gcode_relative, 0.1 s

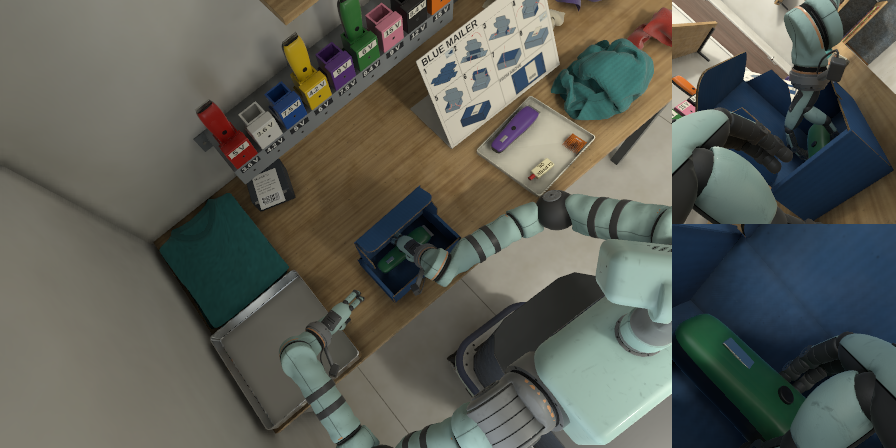R 481 149 23, 21 2 -98, 97 9 21, 49, tips 15 8 105, 18 69 105, 3 70 105. L 410 353 119, 13 -40 -91, -28 86 -42, 53, tips 13 -6 105, 18 -72 106, 4 -72 105. Base. Camera 146 317 1268, 38 -5 -92, -56 -81 -19

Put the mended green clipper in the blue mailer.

T1 G91 G1 X0.6 Y0.2 Z1.1 A0.0 B-0.6 C0.0 S52.1
T1 M100 (thumb) 0.0 1.1 0.0
T1 M100 (index) 0.0 -1.5 0.0
T1 M100 (middle) 0.0 -1.2 0.0
T2 G91 G1 X0.0 Y0.0 Z0.0 A0.0 B0.0 C0.0 S53.1
